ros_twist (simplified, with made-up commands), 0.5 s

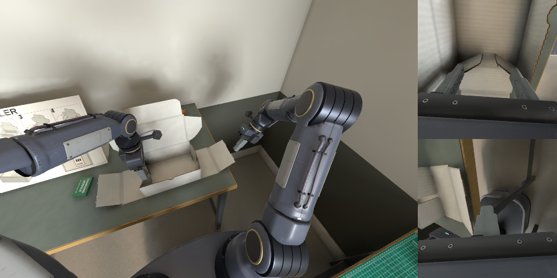R 452 -314 33, 0 57 -82, 0 -82 -57, 0. L 451 90 89, 1 1 -100, -100 1 -1, 78. Base. Camera 46 -28 614, 64 -23 -73, -34 -94 0

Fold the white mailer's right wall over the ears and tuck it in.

right_twist: {linear: {x: 0.002, y: 0.142, z: 0.036}, angular: {x: 0.39, y: 0.00, z: 0.02}}
right_gripper: {position: 0.038}
left_twist: {linear: {x: 0.000, y: 0.000, z: 0.000}, angular: {x: 0.00, y: 0.00, z: 0.00}}
left_gripper: {position: 0.079}
cmd_vel: {linear: {x: 0.000, y: 0.000}, angular: {z: 0.000}}
